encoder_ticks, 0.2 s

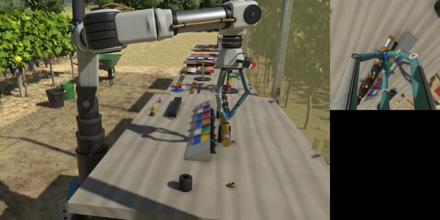R joints -38 97 48 85 -86 96 24, 462 -555 118, 0 0 -100, -91 40 0, 14, tips 0 -12 199, 14 8 199, -12 7 199. Torso joints 299. Base. Camera 103 -1269 387, 21 93 -31, 98 -22 0
1613,3151,2599,3012,1069,3139,2319,14,0,-12,199,14,8,199,-12,7,199,299,0,0,2048

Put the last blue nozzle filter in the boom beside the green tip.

1607,3149,2593,3011,1074,3126,2316,0,0,-6,198,7,3,197,-4,3,196,299,0,0,2048
